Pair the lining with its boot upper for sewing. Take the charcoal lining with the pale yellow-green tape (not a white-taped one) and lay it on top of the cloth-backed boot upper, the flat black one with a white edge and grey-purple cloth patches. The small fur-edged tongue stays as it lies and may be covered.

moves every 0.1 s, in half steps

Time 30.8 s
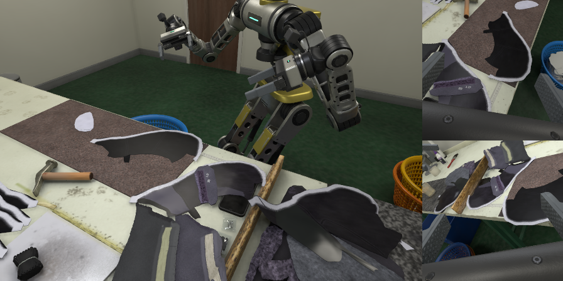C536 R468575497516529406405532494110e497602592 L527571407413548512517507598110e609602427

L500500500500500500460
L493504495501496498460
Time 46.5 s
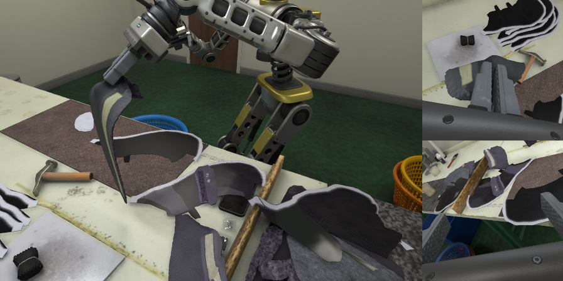C536 R468575497516529406405532494110e497602592 L452550367430564468458500591005e557542388

hold
hold
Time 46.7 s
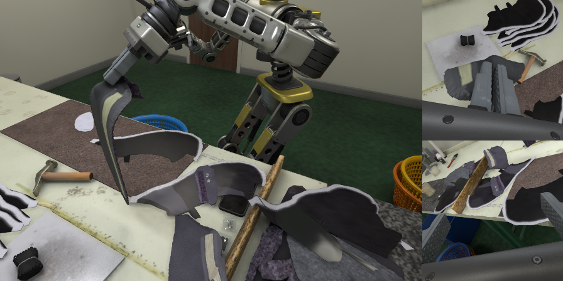C536 R468575497516529406405532494110e497602592 L452550367430564468458500591005e557542388

hold
hold
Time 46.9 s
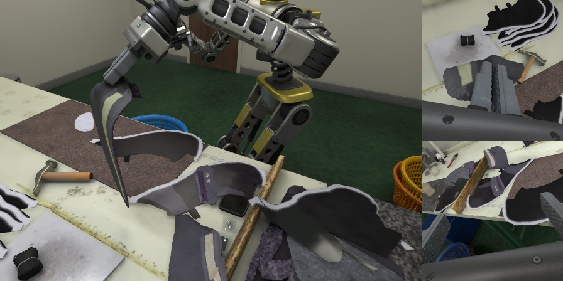C536 R468575497516529406405532494110e497602592 L452550367430564468458500591005e557542388

hold
hold
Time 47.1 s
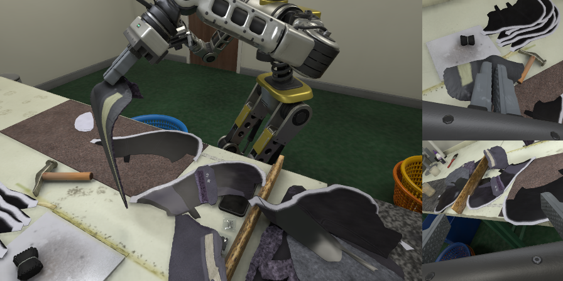C536 R468575497516529406405532494110e497602592 L452550367430564468458500591005e557542388

hold
hold
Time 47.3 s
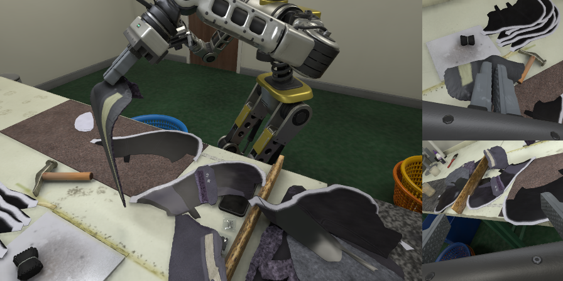C536 R468575497516529406405532494110e497602592 L452550367430564468458500591005e557542388

hold
hold
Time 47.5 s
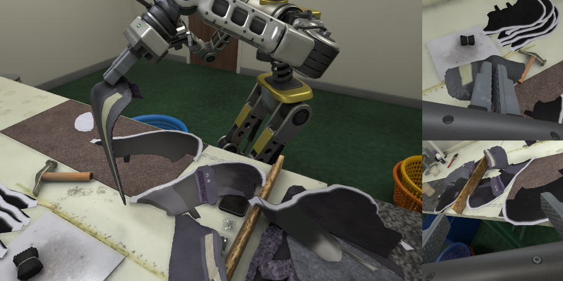C536 R468575497516529406405532494110e497602592 L452550367430564468458500591005e557542388

hold
hold
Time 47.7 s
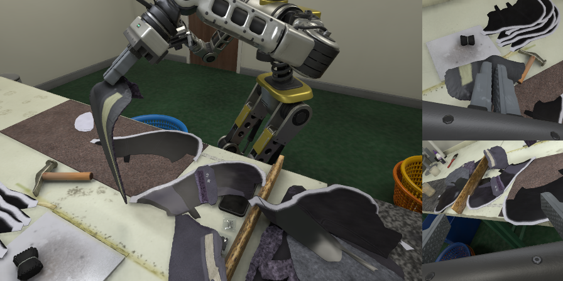C536 R468575497516529406405532494110e497602592 L452550367430564468458500591005e557542388

hold
hold
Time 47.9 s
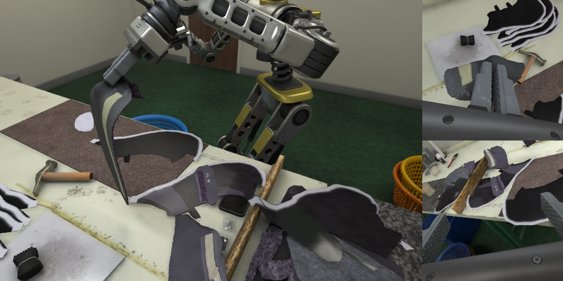C536 R468575497516529406405532494110e497602592 L452550367430564468458500591005e557542388

hold
hold
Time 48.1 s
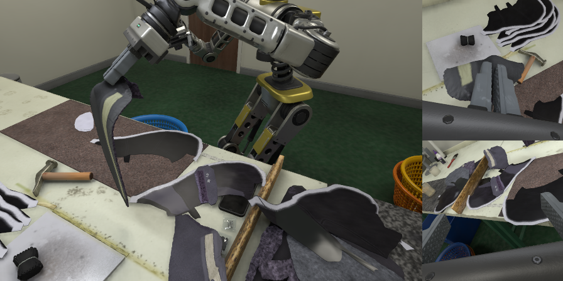C536 R468575497516529406405532494110e497602592 L452550367430564468458500591005e557542388

hold
hold
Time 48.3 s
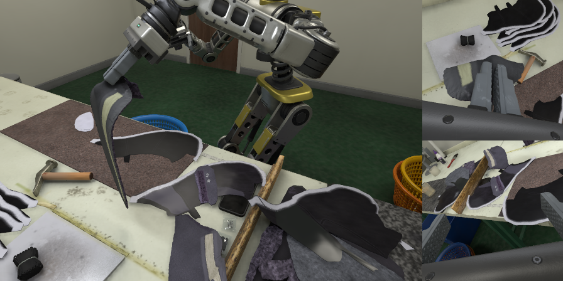C536 R468575497516529406405532494110e497602592 L452550367430564468458500591005e557542388

hold
L511514502
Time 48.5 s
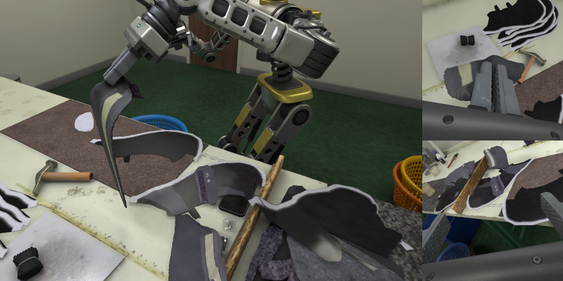C536 R468575497516529406405532494110e497602592 L452550367430564468458500591005e557542388

L523530509501500498500
L540550513502500497500
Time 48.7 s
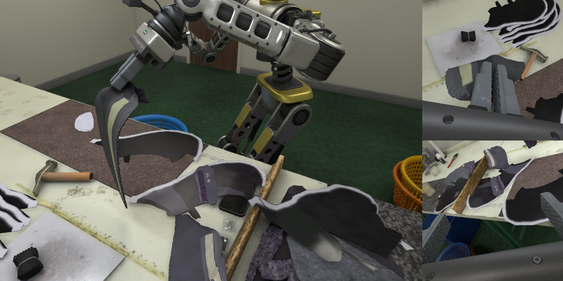C536 R468575497516529406405532494110e497602592 L454553368431565468458500591005e560544387

L551568518502500497500
L558576521502500494500
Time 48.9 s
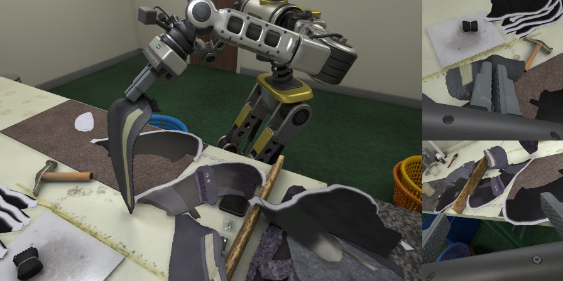C536 R468575497516529406405532494110e497602592 L460561370431566468458500591005e566546386

L560578522502500494500
L559578524503500495500
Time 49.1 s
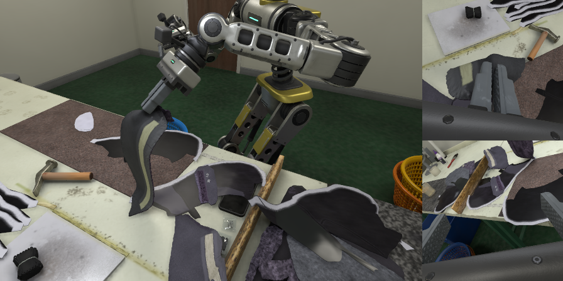C536 R468575497516529406405532494110e497602592 L468571373433568469458500591005e574547386

L560578522503500495500
L558578521
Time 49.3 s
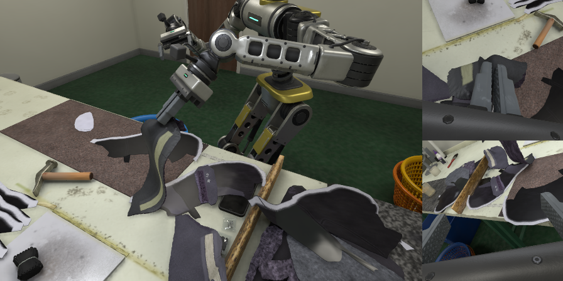C536 R468575497516529406405532494110e497602592 L474580376434569469458500591005e581548387

L558578521502502497500
L560578522502502494500
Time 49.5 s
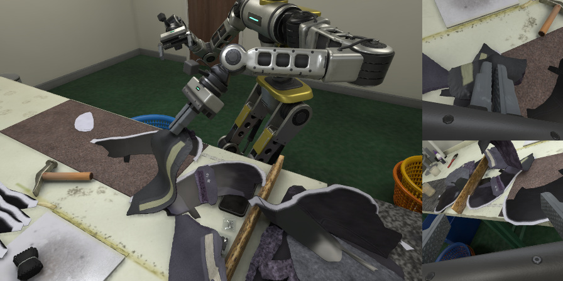C536 R468575497516529406405532494110e497602592 L481588378435570470458500591005e587547387

L562574523502500494500
L562568523505500493500
